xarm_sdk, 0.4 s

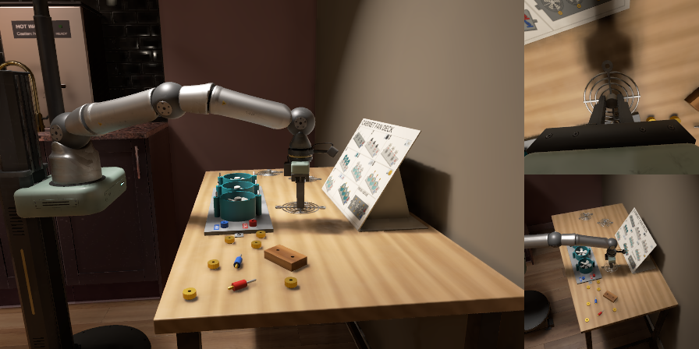R 731 -223 67, 0 0 -100, -19 -98 0, 20. Camera 559 -1179 374, 7 97 -23, 100 -7 -2
arm.set_servo_cartesian([730.8, -223.2, 67.0, 179.9, -0.2, -11.2])
arm.set_gripper_position(153)

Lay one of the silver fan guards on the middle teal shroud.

arm.set_servo_cartesian([691.0, -178.3, 124.5, 179.8, 0.1, -8.8])
arm.set_gripper_position(1)
